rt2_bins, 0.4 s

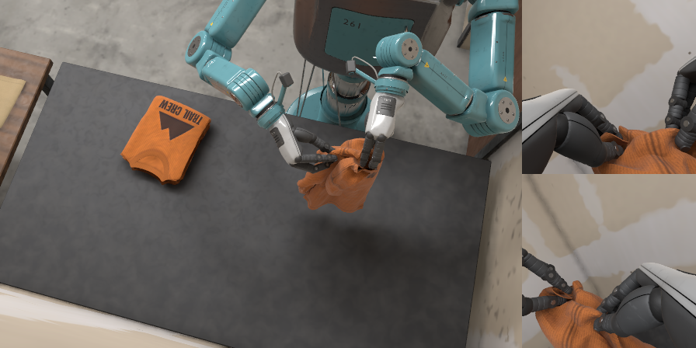R 500 -42 471, -8 92 -38, 100 8 1, 0, tips 15 37 126, 21 52 126, 4 52 126. L 509 31 512, 58 -1 -82, -82 -1 -58, 0, tips 13 -36 125, 22 -50 126, 4 -50 127. Base. Camera 901 -85 1528, -30 -8 -95, -21 98 -2

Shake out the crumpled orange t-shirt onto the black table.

0 128 128 128 128 128 128 255 128 128 128 128 128 128 128 128 128 128 128 128 128 128 128 218 124 171 145 131 90 140 127 95 136 128 128 128
